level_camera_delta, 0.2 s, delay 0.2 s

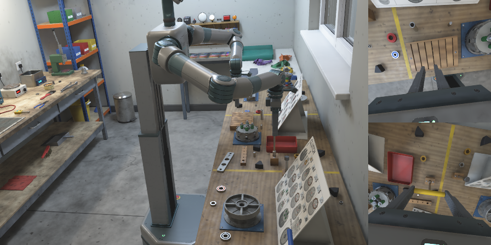R 371 758 1573, -2 100 1, -20 1 -98, 99. L 261 824 2122, 0 100 0, -19 0 -98, 29. Base. Camera 953, -4 40 92, 100 10 0

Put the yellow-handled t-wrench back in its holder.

R500507500500500500489 L500500500 B500500500
